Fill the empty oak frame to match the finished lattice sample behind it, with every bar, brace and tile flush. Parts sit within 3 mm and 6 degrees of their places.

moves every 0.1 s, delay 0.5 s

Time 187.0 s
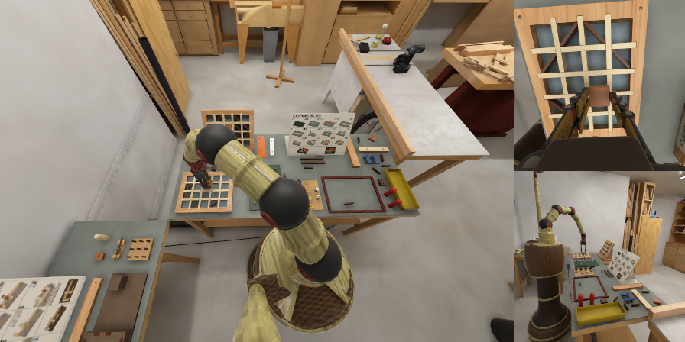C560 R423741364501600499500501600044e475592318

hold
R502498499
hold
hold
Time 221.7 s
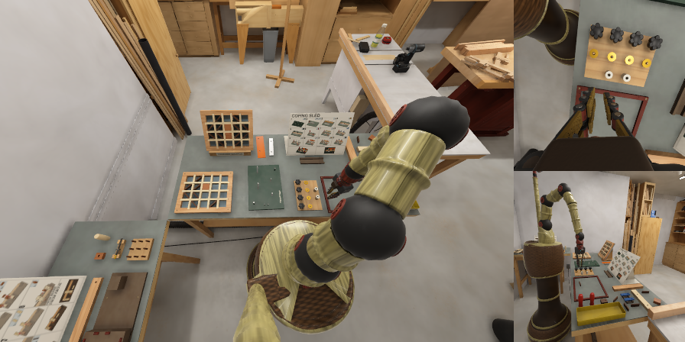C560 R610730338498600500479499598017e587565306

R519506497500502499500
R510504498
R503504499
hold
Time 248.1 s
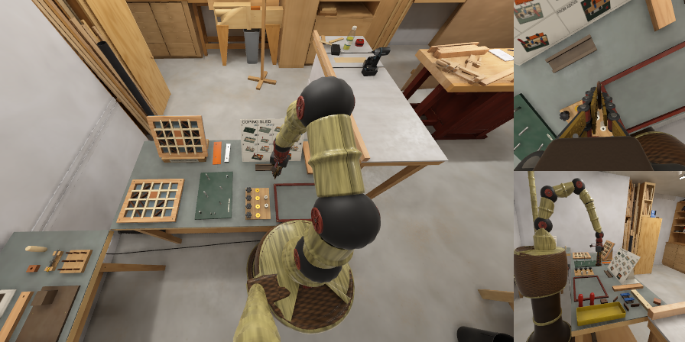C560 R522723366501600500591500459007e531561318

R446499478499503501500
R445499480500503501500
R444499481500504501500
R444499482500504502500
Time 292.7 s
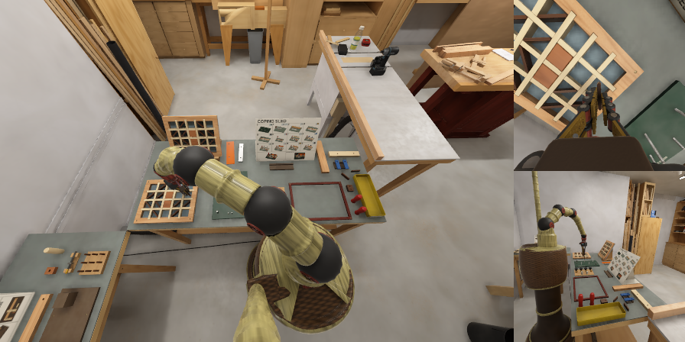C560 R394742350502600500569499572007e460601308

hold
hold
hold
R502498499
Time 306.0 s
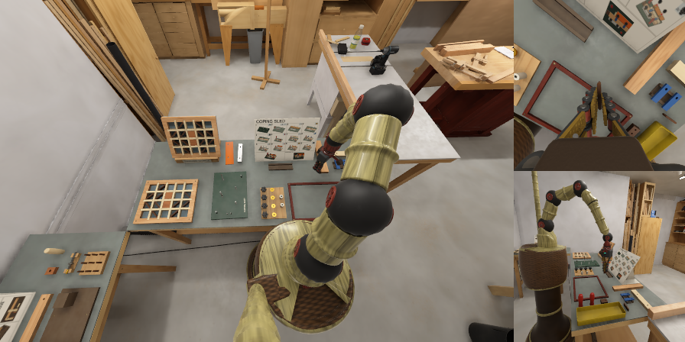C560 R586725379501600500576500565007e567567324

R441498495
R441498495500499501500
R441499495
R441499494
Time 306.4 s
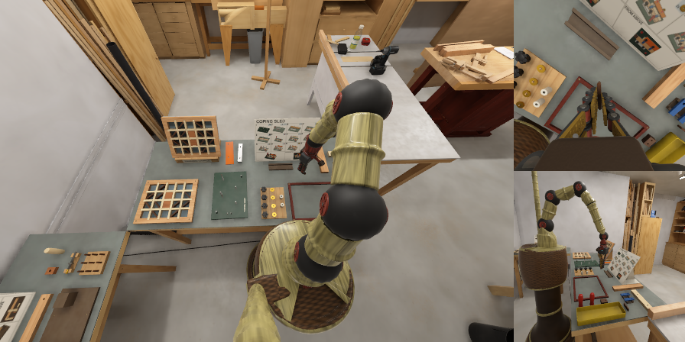C560 R563725377501600500575500566007e554565324

R441499494500499502500
R441499495
R441499495500499501500
R442499495500499501500
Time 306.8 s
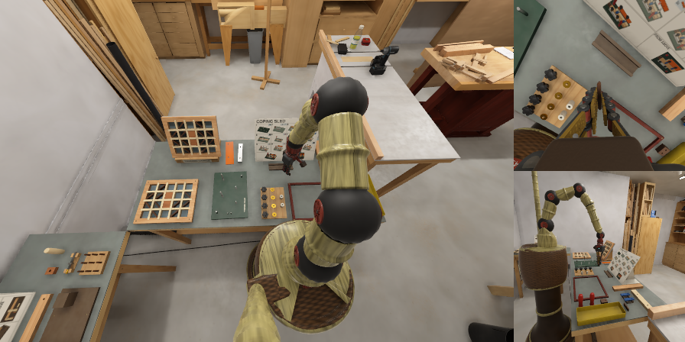C560 R537725375501600500574499567007e541564323

R442499495
R442499495500499502500
R442499495
R442498495
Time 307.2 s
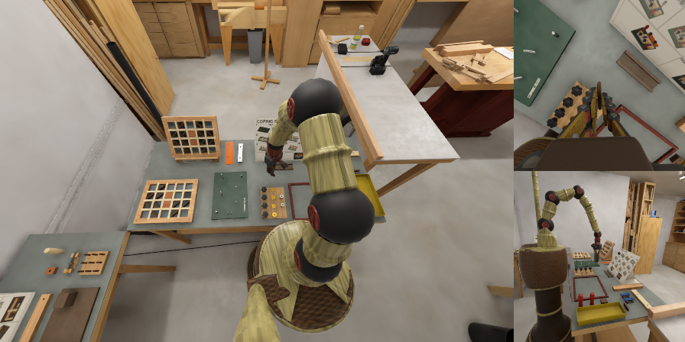C560 R517725374501600500574499567007e528564322

R442498495499499501500
R442498496
R443500495500499501500
R442499496
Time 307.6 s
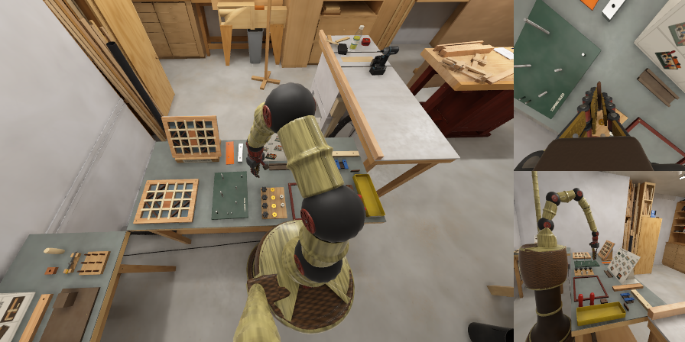C560 R494725372501600500573499568007e515566321

R442498495500499501500
R442498495
R443498495500499501500
R443498495
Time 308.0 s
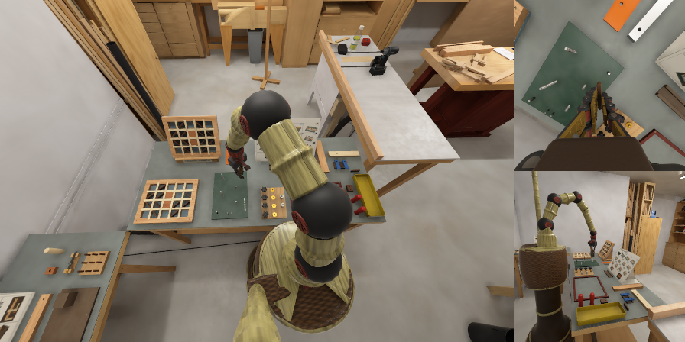C560 R468725370501600500572499569007e503569319

R443498495500499502500
R443498495
R443498496500499501500
R444500495500499501500
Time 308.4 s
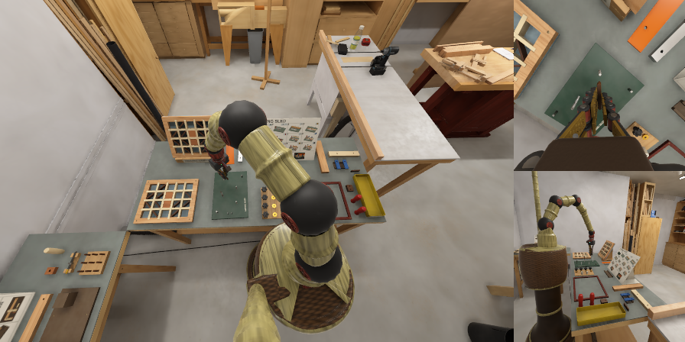C560 R447725369501600500572499570007e491574317

R444503495
R445509494
R447517495500499501500
R451524495
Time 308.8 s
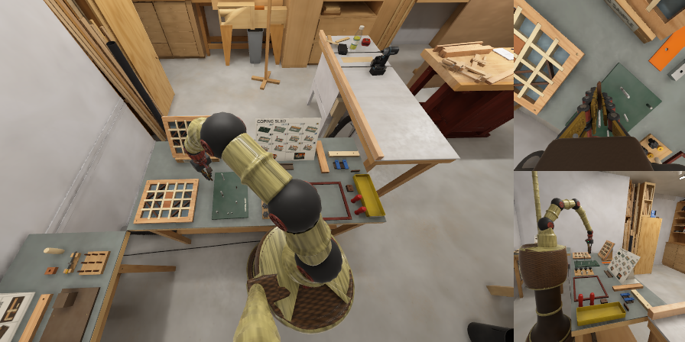C560 R424725367501600499571500571007e479582315

R453526496
R458524496501499502500
R465520496
R474515497
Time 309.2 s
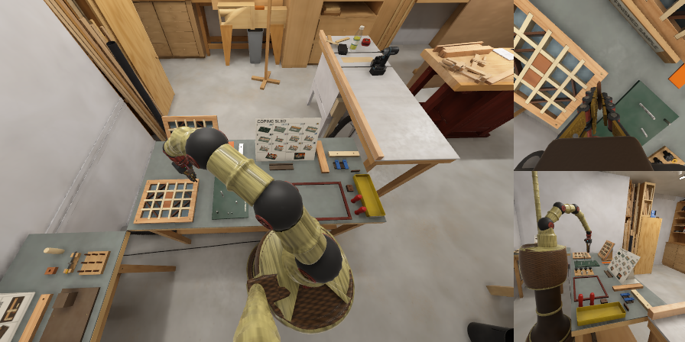C560 R399730366501600499570500572007e467595315

R482510498
R490507499
R497505499
R501502499
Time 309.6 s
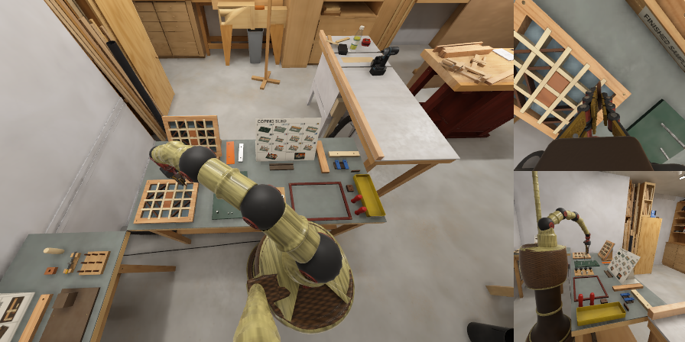C560 R383740364501600499569500572007e458613314

R502500499
hold
hold
hold
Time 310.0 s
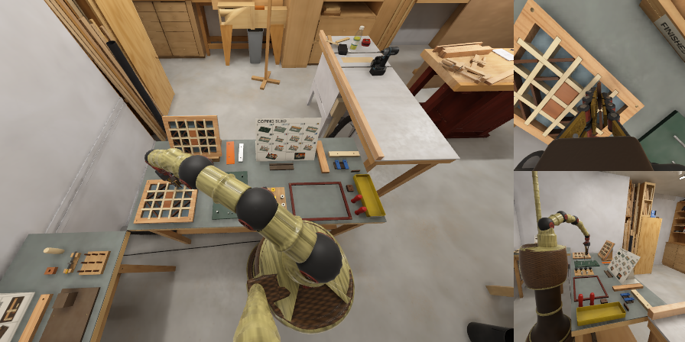C560 R379743364500600499569500572007e455620314

hold
R503498499
R504497499
R504497499
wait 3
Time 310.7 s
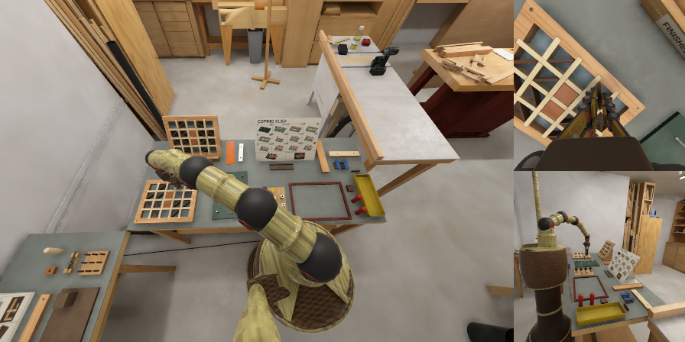C560 R378744364500600500569501572007e455620314

R501501498
R502504498
R502506498
R502504499
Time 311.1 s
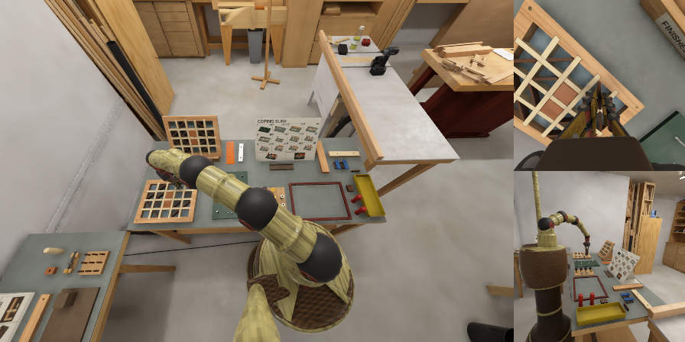C560 R379744364500600500569501572007e455620314

R501505499
R501505499
R501508499
R501509499
R501508499
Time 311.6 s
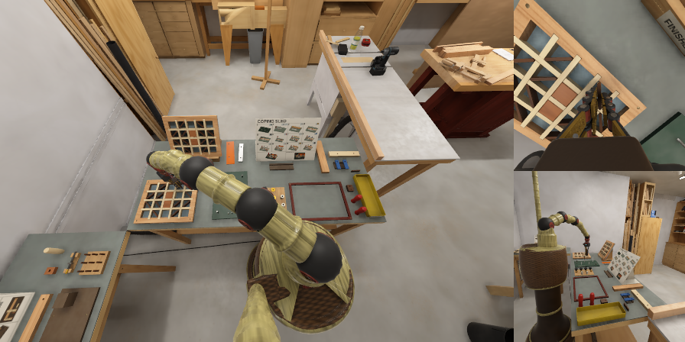C560 R379746364500600499569500572007e455622314

hold
R501502499499500500500
hold
hold
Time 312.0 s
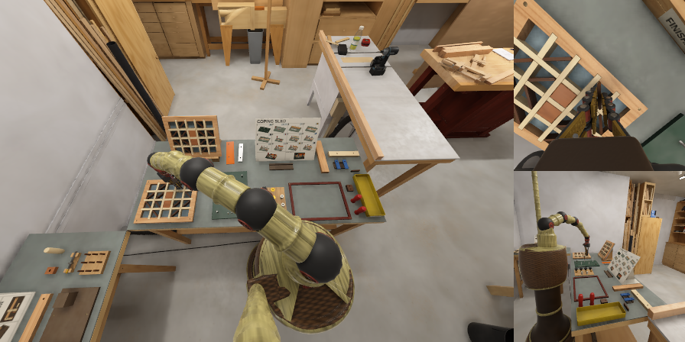C560 R378748365500600500569500572007e454624315

hold
R502492500500498500500
R502485501500496500500
R502481503500492500500
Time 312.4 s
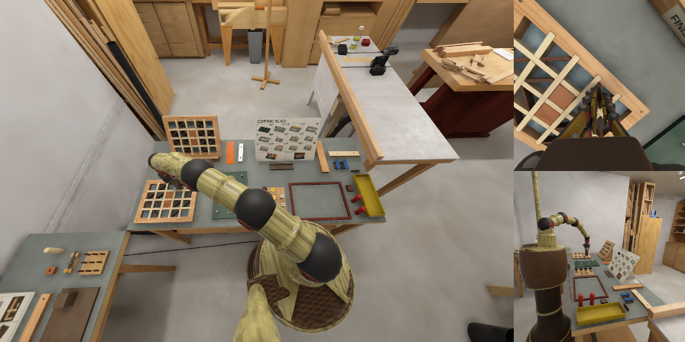C560 R378749364500600499569501572007e454625315

R503484504500488500500
R502487507501484500500
R501490508501481500500
R501494509500481500500
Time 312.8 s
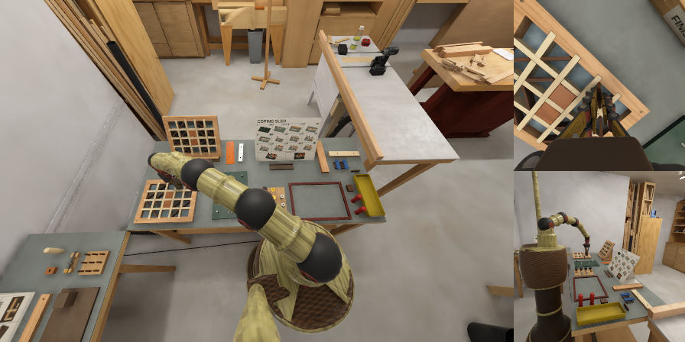C560 R379746364500600499566501575007e455623314

R501495509500481500500
R501496509500481500500
R501496508501481500500
R502496507501481500500
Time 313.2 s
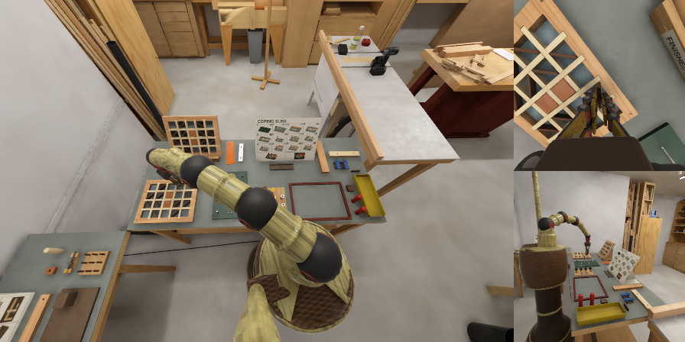C560 R379743367500600499550501586007e456621315

R502496507501482500500
R502497506500484500500
R501498505500487500500
R501497503500491501500
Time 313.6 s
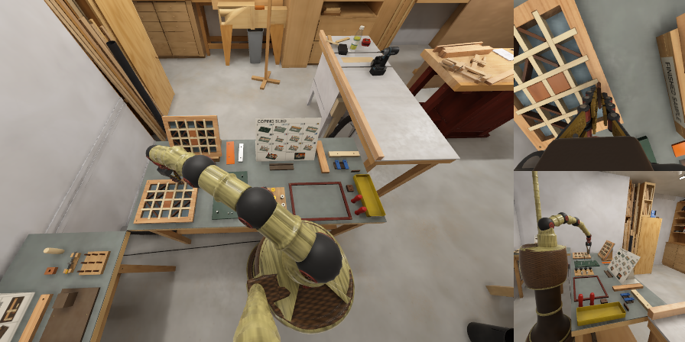C560 R379742371500600499526501597007e456624317

R502497502500494501500
R503499500
R502501499
R502502499
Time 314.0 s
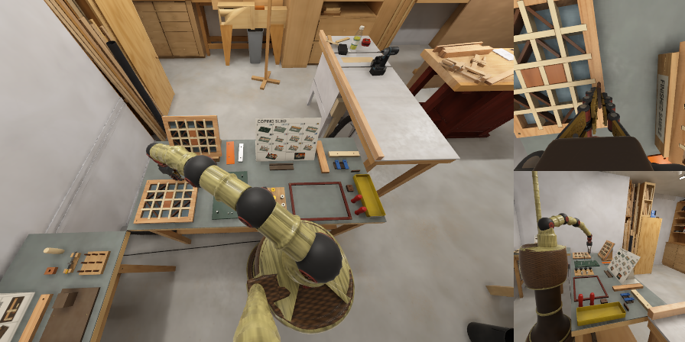C560 R378742374501600499503501600007e456626318

hold
hold
hold
R503501498
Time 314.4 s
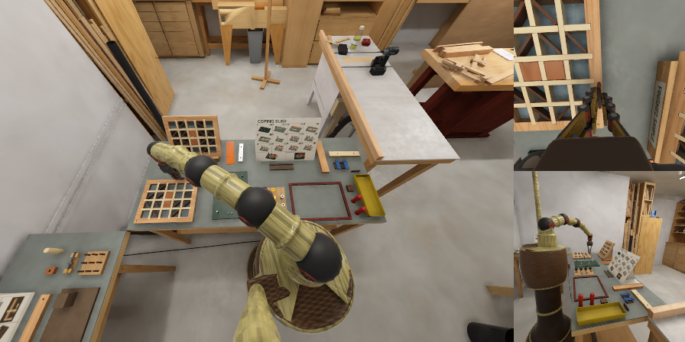C560 R378742375500600499498501600007e456627319

R502505497500499500500
R502507497
R502506498
R502504499
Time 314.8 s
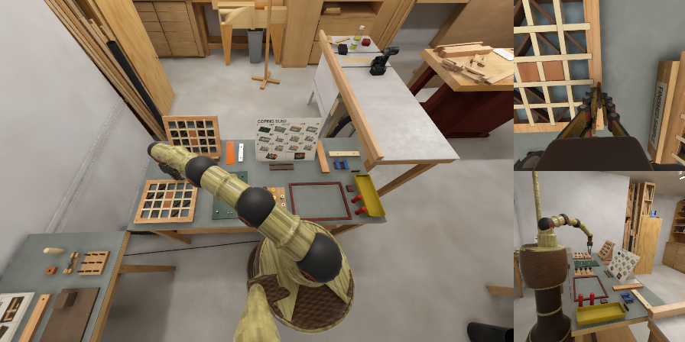C560 R378743375500600499498501600007e456628319

R503504499501500500513
hold
hold
hold
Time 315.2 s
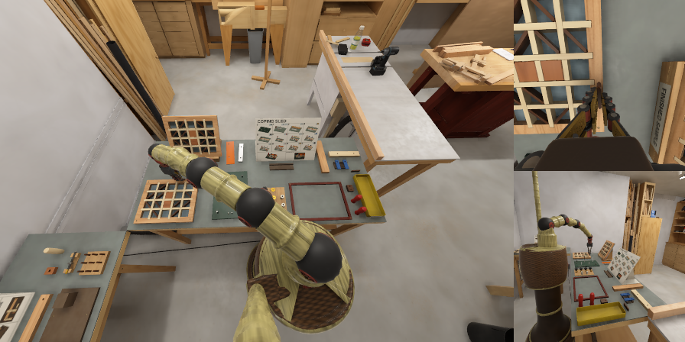C560 R378745375500600499497501600007e456630319

R502499499500500501500
hold
hold
hold
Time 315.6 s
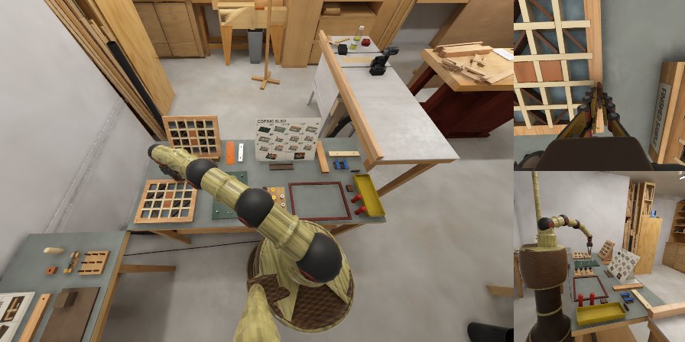C560 R378747375501600500497500600011e455632319

hold
hold
hold
hold
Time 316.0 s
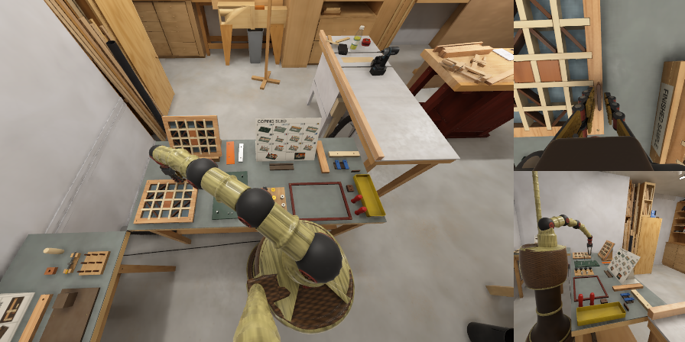C560 R379747375500600500497500600020e456631319

R502495498
R502494498
hold
hold
R502498499501500500480
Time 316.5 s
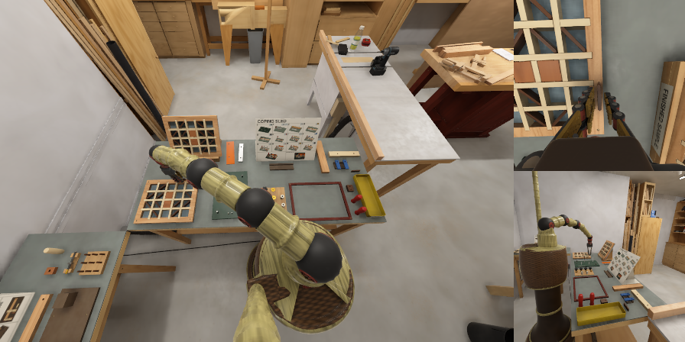C560 R379747375500600500497500600020e456631319

hold
hold
hold
hold
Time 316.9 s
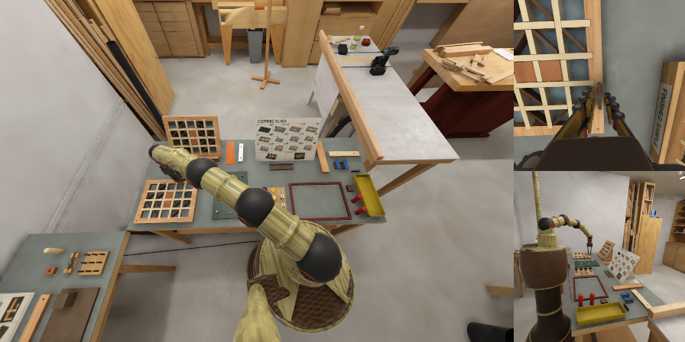C560 R378746375500600500497500600020e456630319

hold
hold
hold
hold
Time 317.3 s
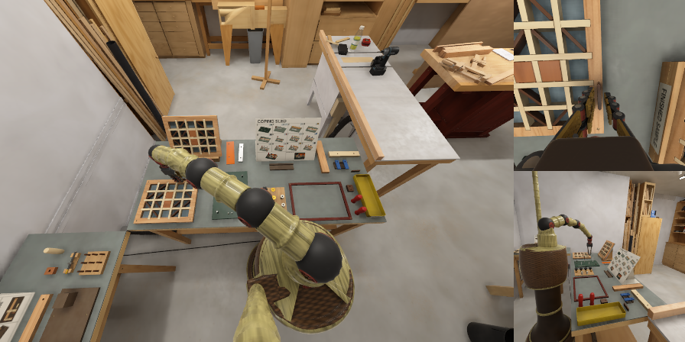C560 R378746375500600500497500600017e456630318

hold
R503489498
R503480498500501500500
R502476496500506501500
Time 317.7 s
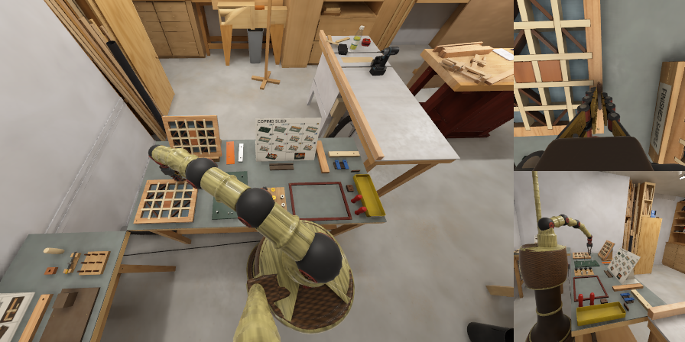C560 R378746375500600501497500600007e456630318

R503481492500512500500
R502490490500517500500
R501495490499519499500
R502500489499520500500
R502501489500520500500
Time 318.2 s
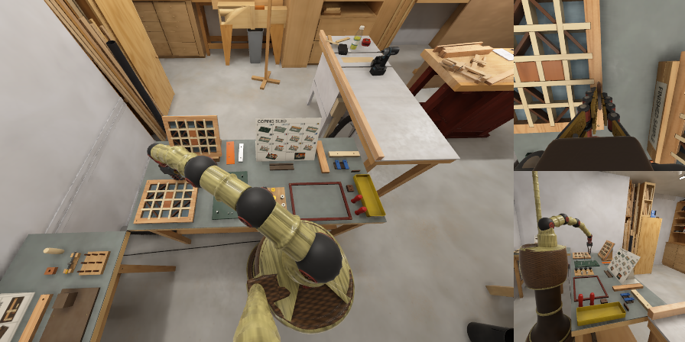C560 R379740374500600501502499600007e456624318

R502501489500520500500
R502501489500519500500
R503502489500519500500
R503503490500519500500
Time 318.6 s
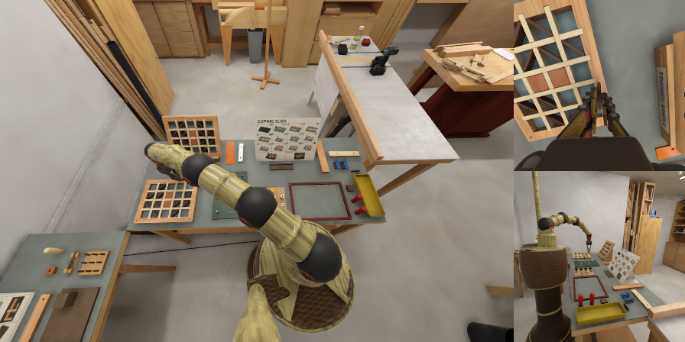C560 R379739370500600500529500596007e456621316

R502502492500516500500
R502502493500513501500
R501500494500510501500
R502500495500507500500
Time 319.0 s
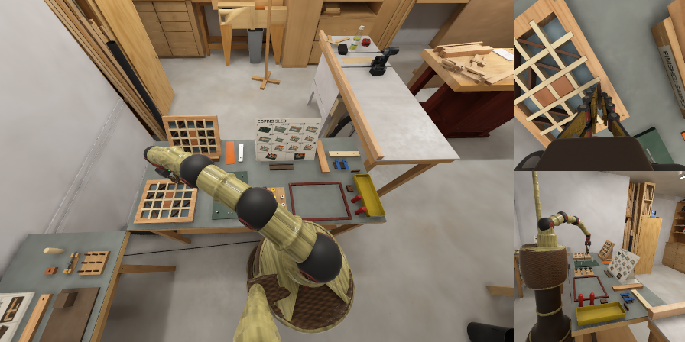C560 R379741367501600500551499586007e456620315

R502501497
R502502498500501500500
R502501499
hold
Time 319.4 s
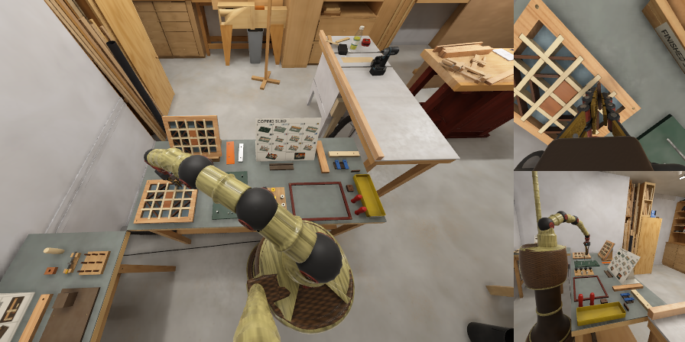C560 R379742365500600500567500575007e455619314

hold
hold
R502501498
R502504498
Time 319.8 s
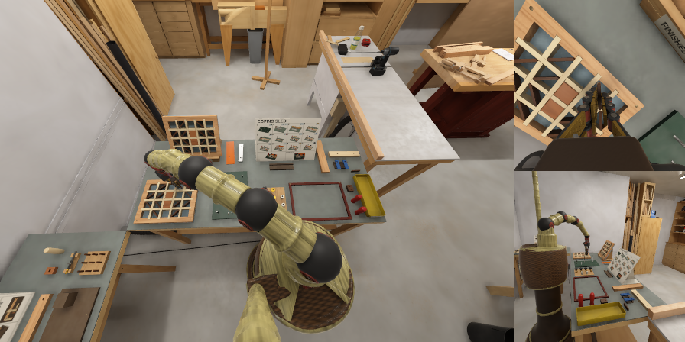C560 R379744364501600500569499572007e455620313

R502506498
R501504499
R501504499
R501505499
R502506499
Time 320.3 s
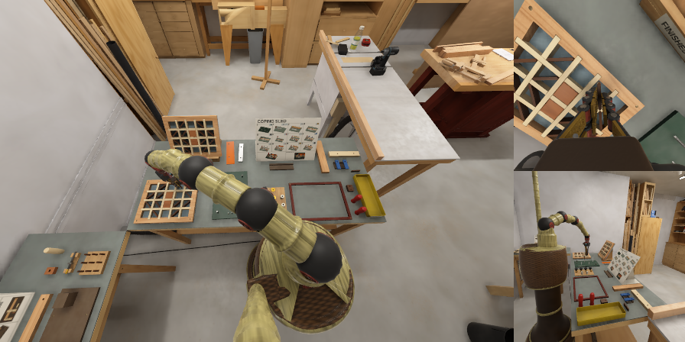C560 R379744364501600500569499573007e455621314

R502505499
R502502499
hold
hold
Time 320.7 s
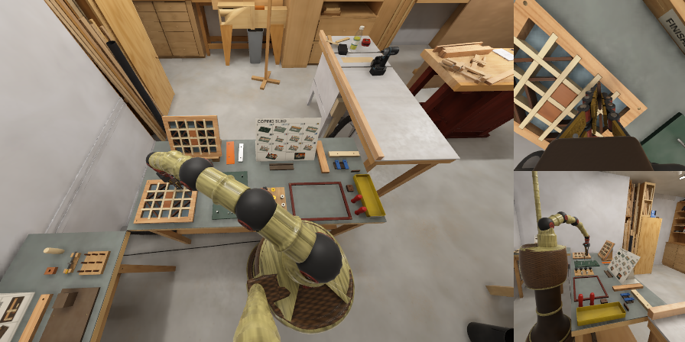C560 R379747364501600500569499573007e455623314

R502497499500500500510
R502498499500500500507
hold
hold
